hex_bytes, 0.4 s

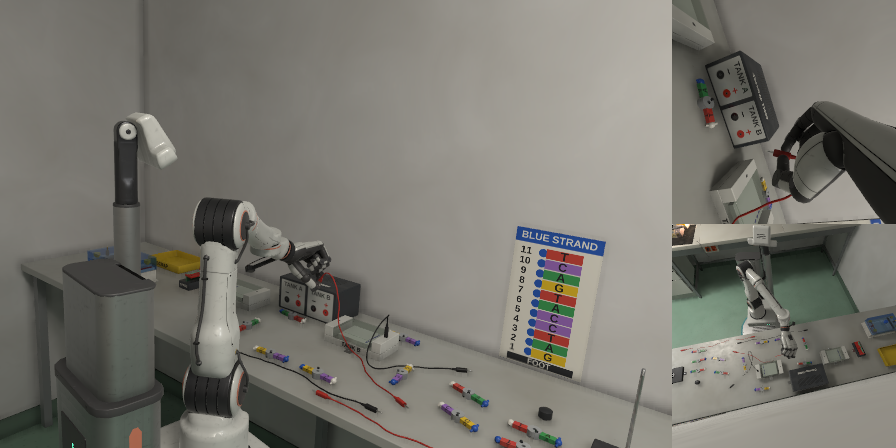R -8 545 1601, 62 77 12, 17 -28 95, 0, tips 25 52 154, 26 79 156, 9 64 89, -14 61 80, -31 59 72. Base. Camera 720, 1 21 98, 100 -7 0

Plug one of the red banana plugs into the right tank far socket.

65884D9628505595B9FFF800800800800800800800800800800800800800800800800800800
